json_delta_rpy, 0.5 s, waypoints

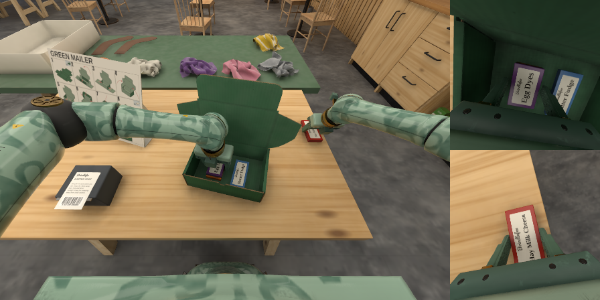R 653 -378 17, 44 -1 -90, -2 -100 0, 57. L 466 29 31, 14 -3 -99, -24 -97 0, 67. Base. Head 0 53. Camera 163 0 528, 60 0 -80, 0 -100 0

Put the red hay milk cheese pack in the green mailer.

{"right": {"position": {"x": -17.4, "y": 14.2, "z": 64.9}, "rotation": {"roll": -0.1, "pitch": -0.1, "yaw": -0.8}, "grip": 0.39}, "left": {"position": {"x": -10.5, "y": 17.2, "z": 81.7}, "rotation": {"roll": -0.1, "pitch": -0.1, "yaw": 0.0}}, "base": {"forward": 0.1, "left": 0.0, "turn_left": 0.0}, "head": {"pan": -0.1, "tilt": -0.1}}
